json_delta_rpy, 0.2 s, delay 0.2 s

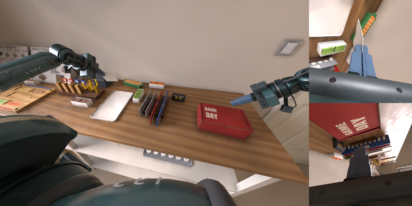R 587 -123 176, -4 71 -71, -100 -6 0, 0. L 474 563 222, 72 12 -68, 61 35 71, 0. Base. Head 27 40. Camera 105 38 476, 68 35 -64, 45 -89 0

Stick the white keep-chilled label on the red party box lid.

{"base": {"forward": 9.9, "left": -30.2, "turn_left": 1.3}}
